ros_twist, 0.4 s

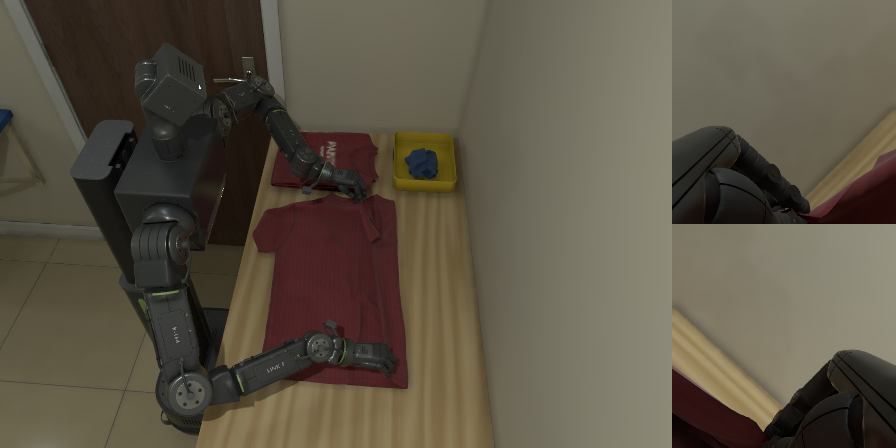R 573 -268 68, 51 2 -86, 86 4 51, 0, tips 12 31 105, 16 42 105, 4 41 106, -10 38 102, -24 40 92. L 481 218 138, 54 -10 -83, -82 15 -55, 0, tips 12 -31 105, 20 -39 105, 2 -43 107, -10 -38 102, -23 -40 92. Base. Camera 482 -853 1265, -4 65 -76, 100 7 1

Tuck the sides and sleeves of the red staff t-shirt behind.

right_twist: {linear: {x: -0.026, y: -0.002, z: -0.030}, angular: {x: -0.01, y: -0.06, z: -0.03}}
right_gripper: {position: 0.000}
right_thumb: {thumb_x: 0.000, thumb_y: 0.000, thumb_z: 0.000}
right_index: {index_x: 0.000, index_y: 0.000, index_z: 0.000}
right_middle: {middle_x: 0.000, middle_y: 0.000, middle_z: 0.000}
right_ring: {ring_x: 0.000, ring_y: 0.000, ring_z: 0.000}
right_little: {little_x: 0.000, little_y: 0.000, little_z: 0.000}
left_twist: {linear: {x: -0.058, y: -0.004, z: -0.074}, angular: {x: -0.02, y: -0.04, z: 0.00}}
left_gripper: {position: 0.000}
left_thumb: {thumb_x: 0.000, thumb_y: 0.000, thumb_z: 0.000}
left_index: {index_x: 0.000, index_y: 0.000, index_z: 0.000}
left_middle: {middle_x: 0.000, middle_y: 0.000, middle_z: 0.000}
left_ring: {ring_x: 0.000, ring_y: 0.000, ring_z: 0.000}
left_little: {little_x: 0.000, little_y: 0.000, little_z: 0.000}
cmd_vel: {linear: {x: 0.000, y: 0.000}, angular: {z: 0.000}}
